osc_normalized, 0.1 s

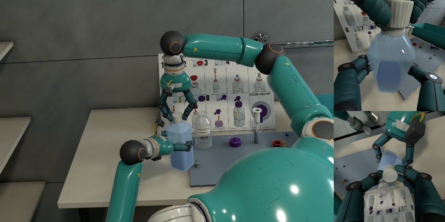R 509 -83 1030, 1 0 -100, 76 66 0, 23, tips 0 -20 145, 12 19 146, -12 21 146. L 512 -85 937, 29 -89 -34, -95 -32 1, 56, tips 0 38 145, 12 -35 146, -12 -35 146. Base. Camera -578 674 1768, 73 -48 -48, -58 -81 -7

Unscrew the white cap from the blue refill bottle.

[0.000, 0.000, 0.000, 0.000, 0.000, 0.000, 0.86, 0.000, -0.068, 0.037, 0.000, 0.055, 0.025, 0.000, 0.053, 0.025, 0.000, 0.000, 0.000, 0.000, 0.000, 0.000, 0.35, 0.000, 0.000, 0.000, 0.000, 0.000, 0.000, 0.000, 0.000, 0.000, 0.000, 0.000, 0.000]
